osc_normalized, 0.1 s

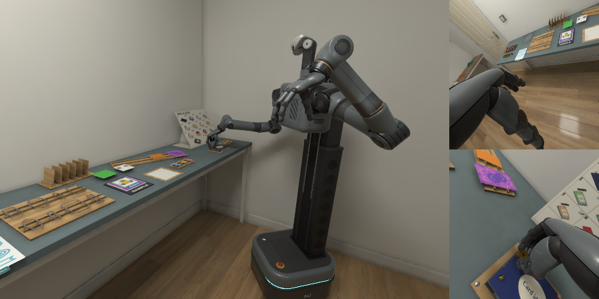R 444 -490 834, -1 2 -100, 91 -41 -1, 11, tips 16 34 122, 25 63 124, 6 60 123, -13 41 58. L 385 468 1176, 0 0 -100, -100 0 0, 96, tips 17 13 122, 29 -106 123, 6 -107 125, -18 -107 121. Base. Camera 764 1084 1257, -25 -93 -27, -97 25 3

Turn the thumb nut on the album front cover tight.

[0.002, 0.000, 0.000, 0.005, 0.001, -0.319, 1.00, 0.000, 0.000, 0.000, 0.000, 0.006, 0.007, 0.000, 0.000, 0.000, 0.000, 0.000, 0.000, 0.000, 0.000, 0.000, 0.000, 0.000, 0.000, -1.00, 0.000, 0.000, 0.000, 0.000, 0.000, 0.000, 0.000, 0.000, 0.000, 0.000, 0.000, 0.000, 0.000, 0.000, 0.002]
